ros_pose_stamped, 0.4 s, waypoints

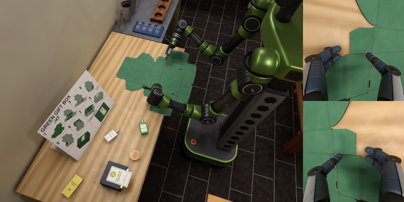R 547 -204 890, 25 27 -93, 6 -96 -27, 55, tips 0 -36 146, 12 36 146, -12 36 147. L 549 174 890, 25 -28 -93, -8 -96 27, 60, tips 0 39 145, 12 -38 146, -12 -38 146. Base. Camera 354 932 2089, 13 -51 -85, -95 -30 3
right_pose: {position: {x: 0.5469, y: -0.2038, z: 0.8897}, orientation: {x: -0.982, y: -0.014, z: -0.132, w: 0.138}}
right_gripper: {position: 0.0551}
right_thumb: {thumb_x: 0.0000, thumb_y: -0.0362, thumb_z: 0.1455}
right_index: {index_x: 0.0115, index_y: 0.0357, index_z: 0.1464}
right_middle: {middle_x: -0.0115, middle_y: 0.0363, middle_z: 0.1465}
left_pose: {position: {x: 0.5490, y: 0.1737, z: 0.8901}, orientation: {x: 0.981, y: -0.021, z: 0.131, w: 0.138}}
left_gripper: {position: 0.0598}
left_thumb: {thumb_x: 0.0000, thumb_y: 0.0389, thumb_z: 0.1452}
left_index: {index_x: 0.0115, index_y: -0.0375, index_z: 0.1464}
left_middle: {middle_x: -0.0115, middle_y: -0.0384, middle_z: 0.1464}
base: {forward: 0.0000, left: 0.0000, turn_left: 0.000}

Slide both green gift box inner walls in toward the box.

right_pose: {position: {x: 0.5448, y: -0.2034, z: 0.9048}, orientation: {x: -0.982, y: -0.014, z: -0.130, w: 0.139}}
right_gripper: {position: 0.0558}
right_thumb: {thumb_x: 0.0000, thumb_y: -0.0363, thumb_z: 0.1453}
right_index: {index_x: 0.0115, index_y: 0.0361, index_z: 0.1465}
right_middle: {middle_x: -0.0115, middle_y: 0.0364, middle_z: 0.1469}
left_pose: {position: {x: 0.5475, y: 0.1730, z: 0.9048}, orientation: {x: 0.982, y: -0.021, z: 0.128, w: 0.140}}
left_gripper: {position: 0.0606}
left_thumb: {thumb_x: 0.0000, thumb_y: 0.0396, thumb_z: 0.1450}
left_index: {index_x: 0.0115, index_y: -0.0379, index_z: 0.1464}
left_middle: {middle_x: -0.0115, middle_y: -0.0398, middle_z: 0.1471}
